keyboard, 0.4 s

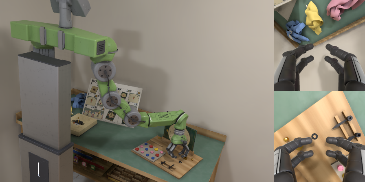R 342 979 1408, 5 98 -19, -95 -1 -31, 30, tips 18 -23 131, 18 23 131, -18 23 130, -18 -23 130. L -586 709 1945, 7 95 30, -89 20 -42, 30, tips 18 23 147, 18 -23 147, -18 -23 147, -18 23 147. Base. Camera 1816, 4 37 93, 100 -9 0

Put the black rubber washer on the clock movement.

R> d20 f10 s27 x1 L> x1
